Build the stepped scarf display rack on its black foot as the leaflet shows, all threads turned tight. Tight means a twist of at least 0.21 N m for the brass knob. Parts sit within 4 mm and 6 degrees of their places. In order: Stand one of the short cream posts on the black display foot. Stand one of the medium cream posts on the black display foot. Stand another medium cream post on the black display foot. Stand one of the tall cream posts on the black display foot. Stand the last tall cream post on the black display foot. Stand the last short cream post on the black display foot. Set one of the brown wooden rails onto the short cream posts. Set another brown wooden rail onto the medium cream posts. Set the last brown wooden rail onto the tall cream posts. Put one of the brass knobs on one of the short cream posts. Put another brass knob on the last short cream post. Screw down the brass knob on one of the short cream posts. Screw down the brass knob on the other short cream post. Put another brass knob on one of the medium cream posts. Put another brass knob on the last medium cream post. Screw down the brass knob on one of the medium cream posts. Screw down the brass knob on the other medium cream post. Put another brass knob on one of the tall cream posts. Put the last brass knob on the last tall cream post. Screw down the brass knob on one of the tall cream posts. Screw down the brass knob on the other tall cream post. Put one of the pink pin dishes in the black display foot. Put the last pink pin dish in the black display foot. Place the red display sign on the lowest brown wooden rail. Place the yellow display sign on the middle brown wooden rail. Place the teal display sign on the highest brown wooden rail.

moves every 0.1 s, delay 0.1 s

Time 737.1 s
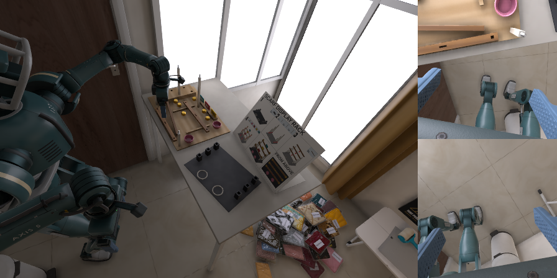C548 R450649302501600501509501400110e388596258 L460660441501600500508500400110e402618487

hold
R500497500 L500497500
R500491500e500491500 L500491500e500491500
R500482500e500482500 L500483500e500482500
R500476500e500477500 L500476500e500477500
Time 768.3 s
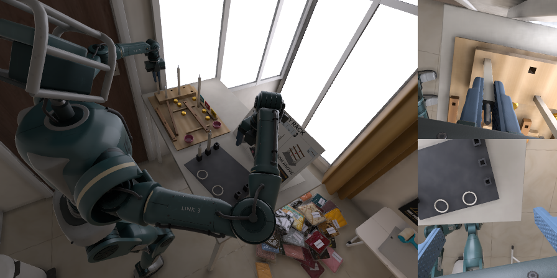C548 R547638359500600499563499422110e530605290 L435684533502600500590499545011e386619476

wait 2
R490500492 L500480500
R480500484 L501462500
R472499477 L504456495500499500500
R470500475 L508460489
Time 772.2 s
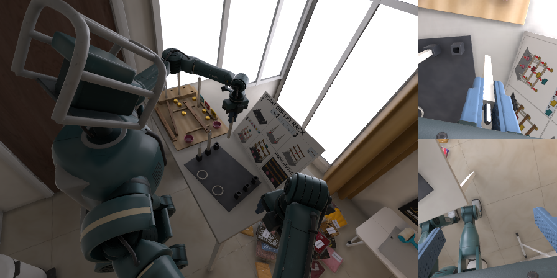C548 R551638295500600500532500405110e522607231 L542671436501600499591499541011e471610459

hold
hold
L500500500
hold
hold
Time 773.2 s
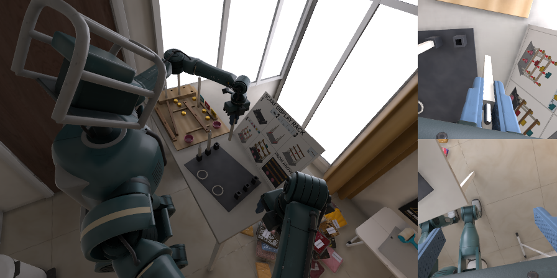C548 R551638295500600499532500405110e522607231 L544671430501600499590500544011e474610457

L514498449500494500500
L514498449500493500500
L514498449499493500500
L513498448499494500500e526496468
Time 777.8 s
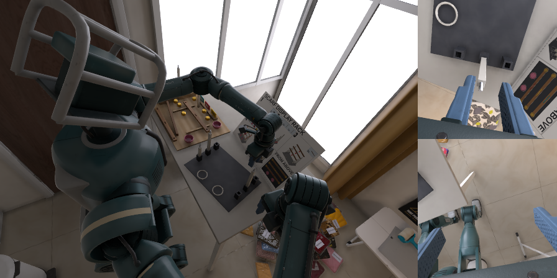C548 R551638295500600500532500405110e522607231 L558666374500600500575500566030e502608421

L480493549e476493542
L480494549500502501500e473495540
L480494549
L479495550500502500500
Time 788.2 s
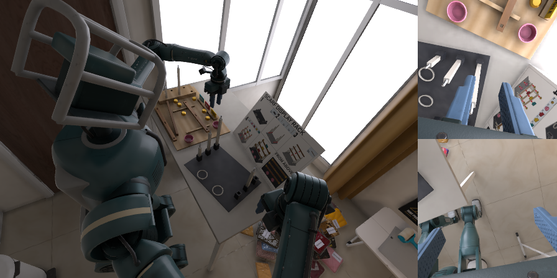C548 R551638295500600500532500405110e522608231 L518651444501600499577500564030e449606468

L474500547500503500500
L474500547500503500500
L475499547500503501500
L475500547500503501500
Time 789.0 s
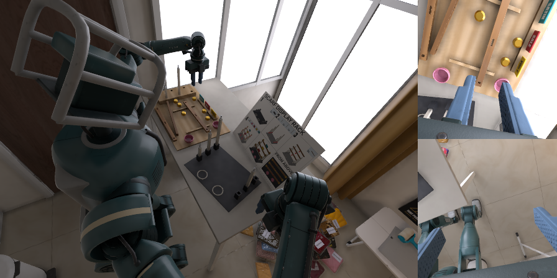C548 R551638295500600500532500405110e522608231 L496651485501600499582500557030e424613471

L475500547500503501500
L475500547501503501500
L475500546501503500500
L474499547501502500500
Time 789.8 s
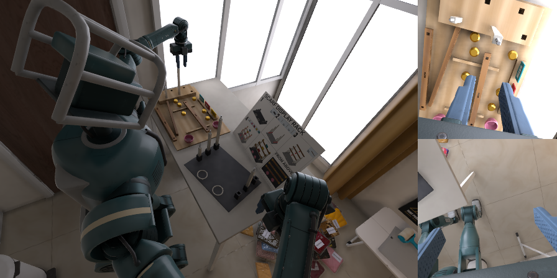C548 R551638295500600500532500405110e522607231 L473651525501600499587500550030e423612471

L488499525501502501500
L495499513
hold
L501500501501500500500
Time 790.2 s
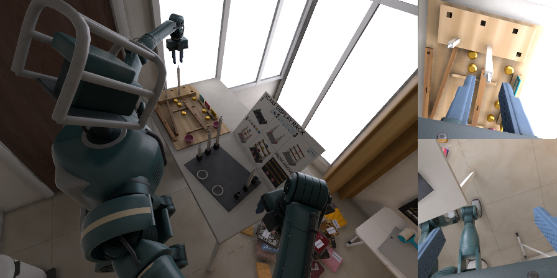C548 R551638295500600500532500405110e522607231 L468651534501600499588500548030e431610471

hold
L500502500
L500511499501501500500
L501522499501503499500
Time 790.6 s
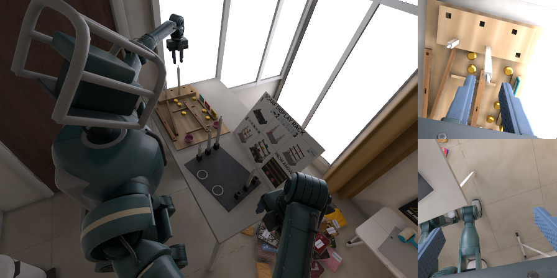C548 R551638295500600500532500405110e522607231 L468652534501600500588500547030e431610471

L501529500
L501530501
L500527500
L499522500
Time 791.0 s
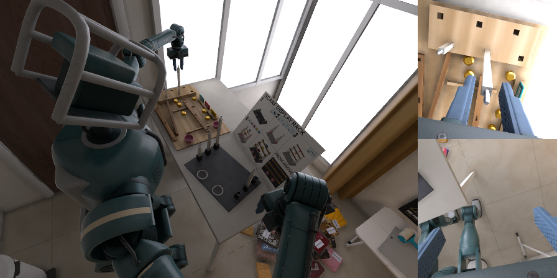C548 R551638295500600500532500405110e522607231 L469664534501600500589499545030e427614471

L499512500
L500504500
hold
L501500500500500500470
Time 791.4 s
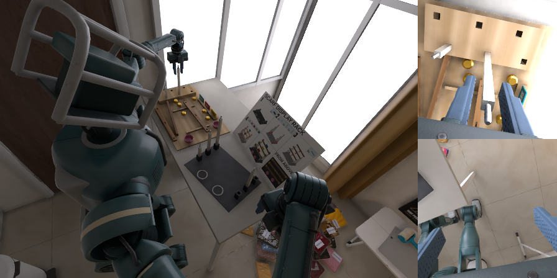C548 R551638295500600500532500405110e522607231 L468669534501600500589499545030e427616471

hold
hold
hold
hold
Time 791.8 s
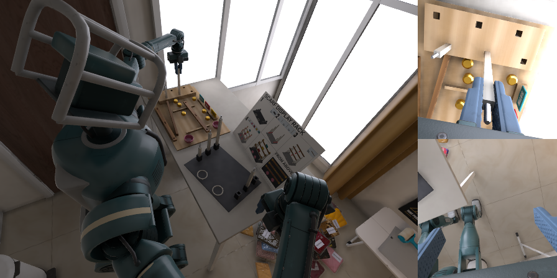C548 R551638295500600500532500405110e522607231 L469669534501600500589499545012e427616471

hold
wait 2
L500480500
L501463498
L507465489
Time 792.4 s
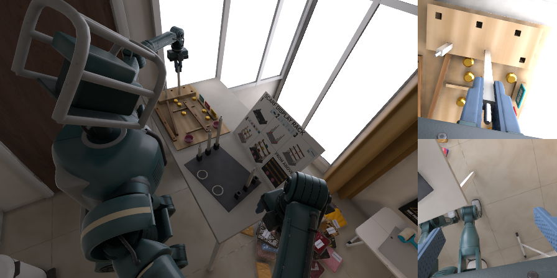C548 R551638295500600499532500405110e522607231 L469663534501600500589499545011e427615471

L514479479500499500500
L521490469
L526495460499498500500
L529498455499498500500
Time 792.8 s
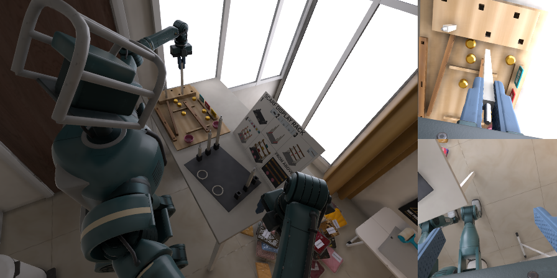C548 R551638295500600499532500405110e522607231 L476655524501600501589499546011e424613471

L530499454499498500500
L529500453499498500500e500496499
L529500453499497500500
L530500454
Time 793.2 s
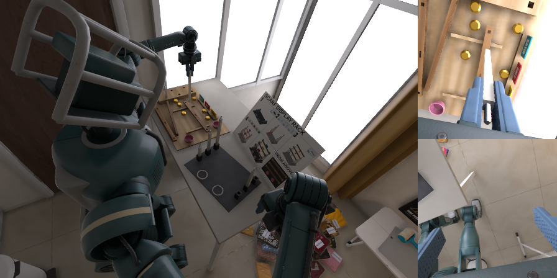C548 R551638295500600499532500405110e522607231 L488654504501600500587499549011e422614471

L530500454499498500500
L530500454499498500500
L530500455500498500500
L530499454500498500500
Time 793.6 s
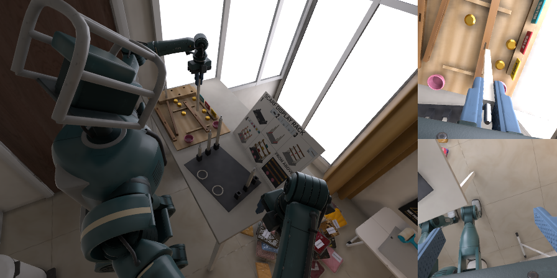C548 R551638295500600499532500405110e522607231 L501654484500600500585500552011e427612471

L529499454500498500500
L529500455499498500500e526492497
L529499455499498500500e530490495
L529499455500498500500e533490493
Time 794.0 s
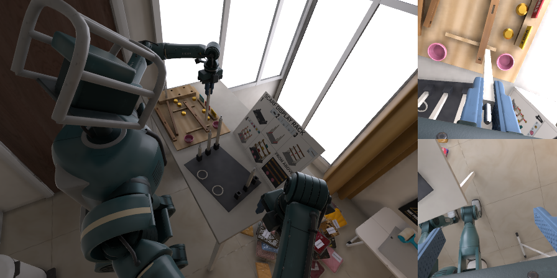C548 R551638295500600499532500405110e522607231 L514654465500600500584500555011e438609470

L530499455500498499500
L530500455500498499500
L529500454500498500500
L529499455499498500500
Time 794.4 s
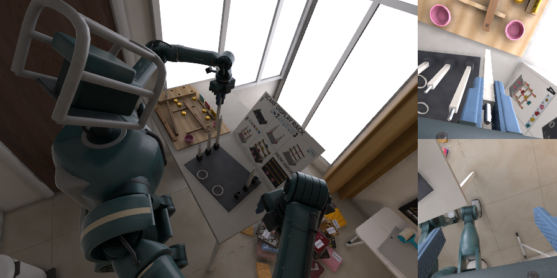C548 R551638295500600499532500405110e522607231 L527654445500600500582500557011e453606467

L529499455499498500500
L529499455500498500500e537493478
L529499455500498499500e537493475
L529499455500498499500e536494472
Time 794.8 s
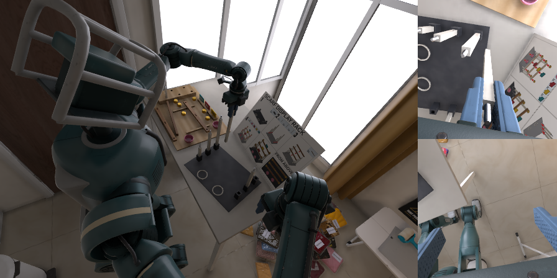C548 R551638295500600499532500405110e522607231 L540654425500600499580501560011e470603458

L529500455500498500500
L529500455500498500500
L530499455500498499500
L530499455500498499500
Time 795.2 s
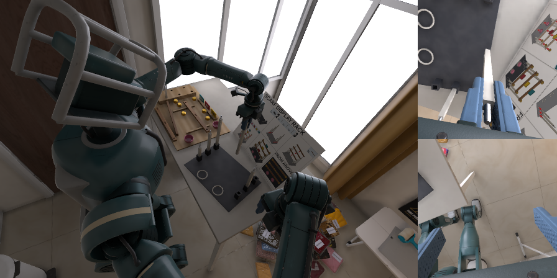C548 R551638295500600499532500405110e522607231 L553654405499600499578501562011e486602445

L529499455500498499500
L529499455500498499500
L528499457500498499500
L522499466500498500500
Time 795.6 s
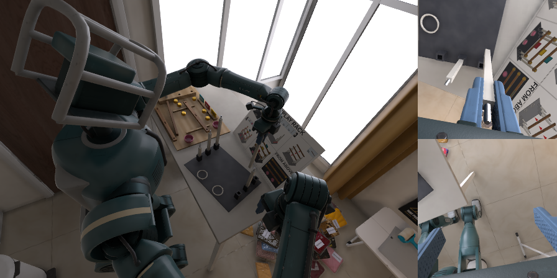C548 R551638295500600499532500405110e522607231 L566653386500600499576501565011e499602426

L515499477
L508499490
L503500497500500499500
hold
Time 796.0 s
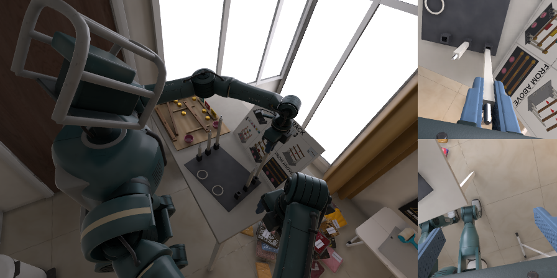C548 R551638295500600500532500405110e522607231 L571653377499600499575501566011e504604411

hold
L500506501
L500512501500499500500
L500513501
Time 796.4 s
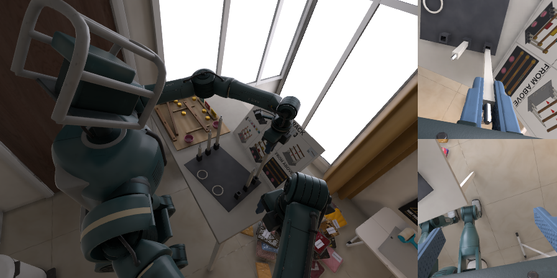C548 R551638295500600500532500405110e522607231 L571655377500600499575501566011e505604412

L500510501
L499507501
L499506500
L500505500
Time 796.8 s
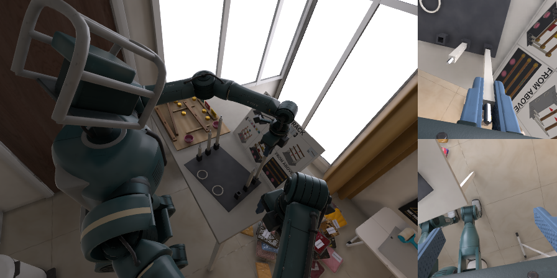C548 R551638295500600500532500405110e522607231 L571659378500600499575501567011e505606413

L500506500
L500513500
L500519500
L500521500
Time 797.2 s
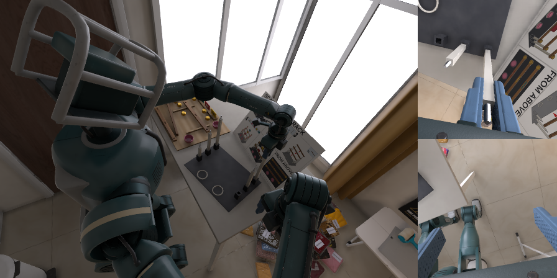C548 R551638295500600500532500405110e522607231 L571664378500600499575501567011e505608413

L500518500
L500510500
hold
hold
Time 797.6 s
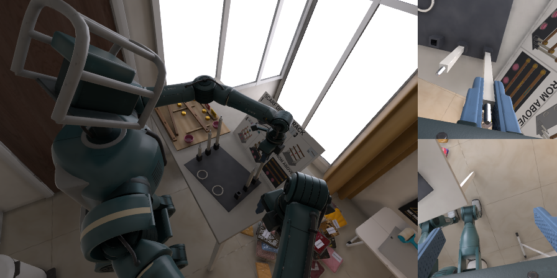C548 R551638295500600500532500405110e522607231 L571669378500600499574501567011e505612413

hold
L500501500
L500500500501500500519
hold
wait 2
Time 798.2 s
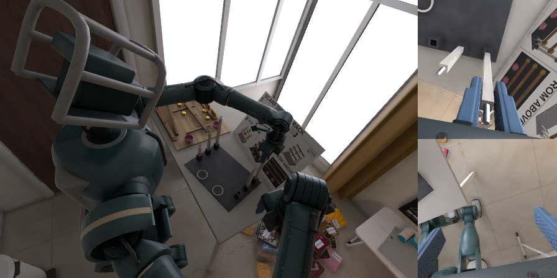C548 R551638295500600500532500405110e522607231 L571670377500600500574500567021e505612413

L500498500
L500486500
L500472500
L500462500
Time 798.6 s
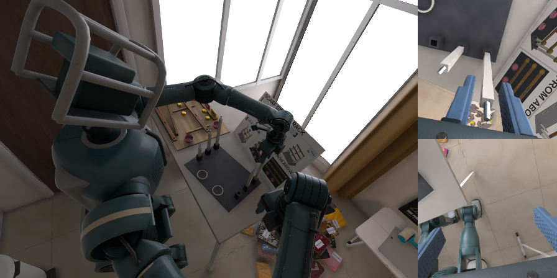C548 R551638295500600500532500405110e522607231 L571667378500600500574500567030e505610413

L498462503
L490475518500502500500
L481492534499503500500
L476504543499503501500e480495548
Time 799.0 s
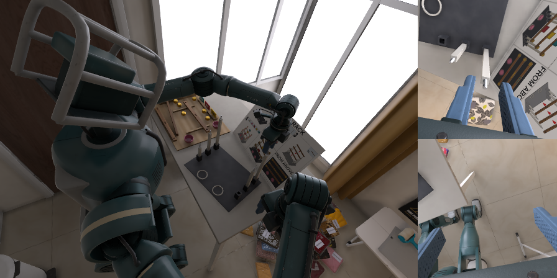C548 R551638295500600500532500405110e522607231 L569653381500600500575500566030e503603416

L475508546500503501500
L474509545500504501500
L474510545500504501500
L474510546500504501500
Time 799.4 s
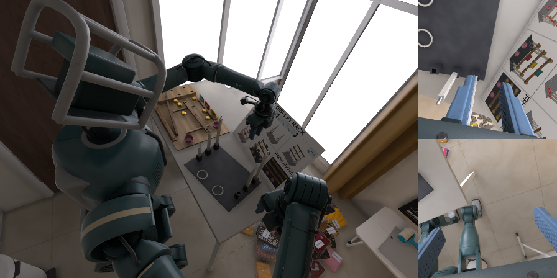C548 R551638295500600500532500405110e522607231 L559655400500600499579500562030e493602437

L474510545500503500500
L474509545500503500500
L474509545500504501500
L475510545500504501500
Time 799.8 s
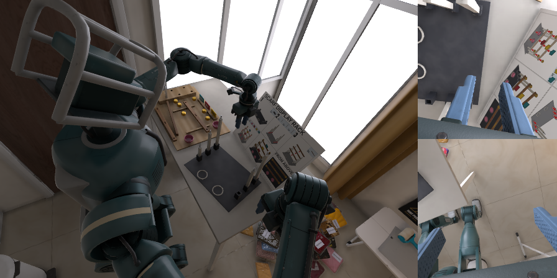C548 R551638295500600500532500405110e522607231 L547659419501600499582500558030e479605452

L475510546500503501500
L475509545500503500500
L476508542500503500500
L481507534500503501500e477502511
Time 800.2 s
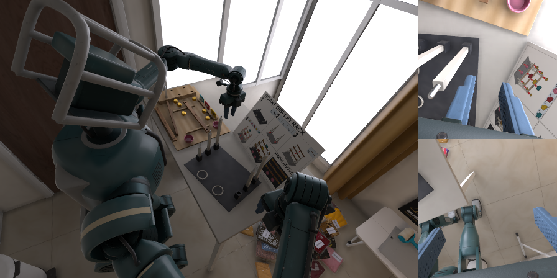C548 R551638295500600500532500405110e522607231 L536664439500600499585500553030e465608463

L487505523500502501500
L494502511
L498500503
hold
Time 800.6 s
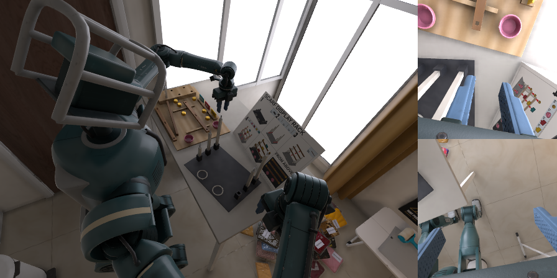C548 R551638295500600500532500405110e522607231 L530666450500600499586501551030e457609466

hold
L500500500 B498500505
B491499519
B484498537
B479497548
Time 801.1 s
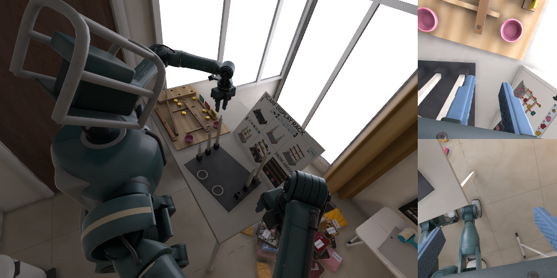C548 R551638297499600500534500406110e523607232 L527666451499600499585501553030e453609466

B479497549
B483498538
B492499519
hold
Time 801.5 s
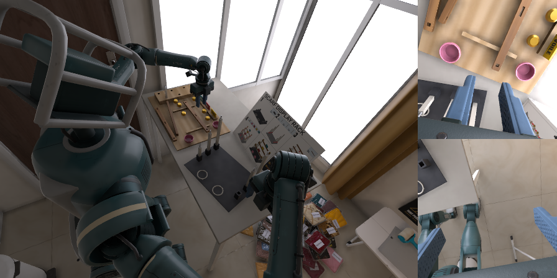C548 R547638309500600499547500412110e528607241 L502666458500600499577500564030e427609463

hold
hold
hold
hold
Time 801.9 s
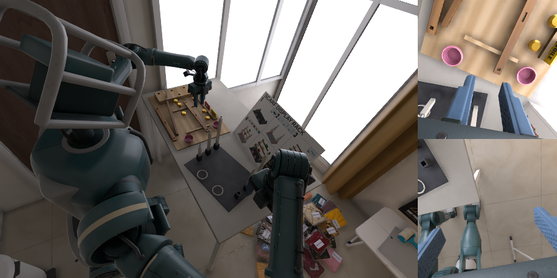C548 R547638309500600499547500412110e529607242 L501666458500600499577501564030e426609463

hold
L491503512500501500500
L480506525500502500500
L471508535500503500500
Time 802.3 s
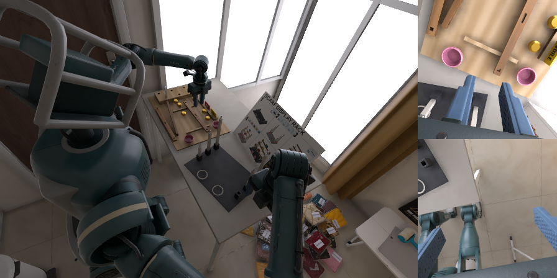C548 R547638309500600500547500412110e529607242 L500666460500600499577501564030e425610463

L468509540500504500500
L466510541500504500500
L466510542500503500500
L466509543500503500500
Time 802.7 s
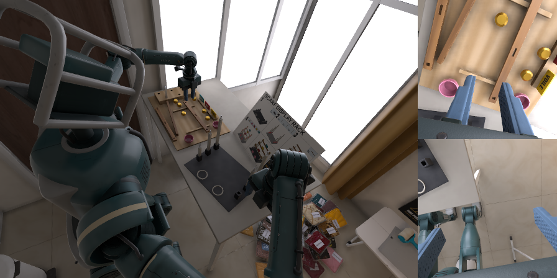C548 R547638309500600500547500412110e529607242 L486670476500600499580501560030e412613464

L466509542500504500500
L466510541501504500500
L466510541501503500500
L466509542500503500500e490501498
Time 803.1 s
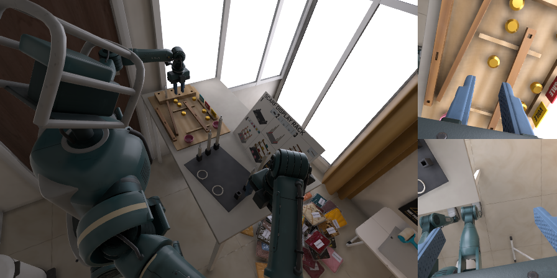C548 R547638309500600500547500412110e529607242 L471674495500600499583500555030e403616464

L466509543500504500500e494501499
L467509542501504500500e498501499
L468509540501503500500
L474506532501503500500
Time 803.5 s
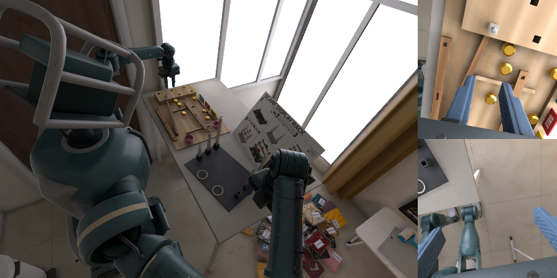C548 R547638309500600500547500412110e529607242 L456678513501600499586500551030e400617464

L483505521
L491503511500501500500
hold
hold
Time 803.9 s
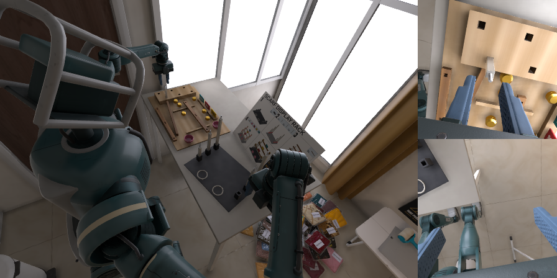C548 R547638309500600500547500412110e529607242 L448681523501600499588499548030e402618464

hold
hold
hold
L502511501501502500500
